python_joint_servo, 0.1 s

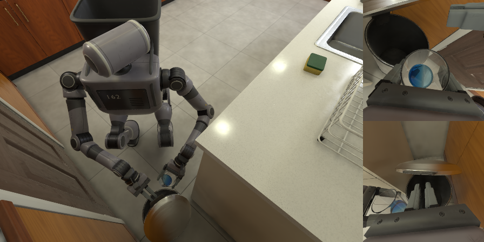R joints 48 1 -60 76 -146 50 9, 547 118 518, 50 59 -63, 77 -64 1, 14. L joints 5 37 -23 108 -126 48 6, 458 179 442, 54 -56 -63, -41 -83 38, 82. Torso joints 19. Camera 700 244 1427, -54 3 -84, 4 100 1
right.servo_j([0.846, 0.025, -1.045, 1.326, -2.554, 0.881, 0.166])
right.gripper.move(0.014)
left.servo_j([0.081, 0.647, -0.395, 1.893, -2.197, 0.830, 0.108])
left.gripper.move(0.082)
torso.move(0.019)

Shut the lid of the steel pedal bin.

right.servo_j([0.790, 0.070, -1.077, 1.384, -2.563, 0.931, 0.182])
left.servo_j([-0.015, 0.766, -0.366, 1.995, -2.224, 0.796, 0.041])
left.gripper.move(0.072)
